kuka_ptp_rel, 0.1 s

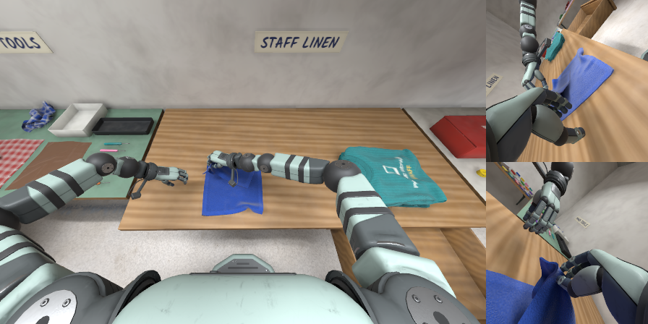R joints 72 16 77 80 4 6 -103, 536 135 905, 20 41 -89, 40 79 46, 1, tips 16 37 102, 22 52 106, 3 50 106, -11 44 103. L joints 76 71 85 99 41 -21 -137, 450 271 897, 12 -7 -99, -22 97 -9, 39, tips 13 -14 105, 17 -65 106, 3 -65 105, -11 -66 102. Torso joints 794. Base. Head 0 55. Camera 127 2 1517, 57 0 -82, 0 -100 0

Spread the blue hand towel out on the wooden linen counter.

R: PTP_REL {A1 -0.10, A2 0.44, A3 -0.12, A4 0.47, A5 -1.11, A6 -1.19, A7 -0.79}
R: GRIP(0.0)
L: PTP_REL {A1 0.89, A2 -0.52, A3 -0.39, A4 -1.14, A5 1.36, A6 -1.36, A7 -1.67}
L: GRIP(39.1)
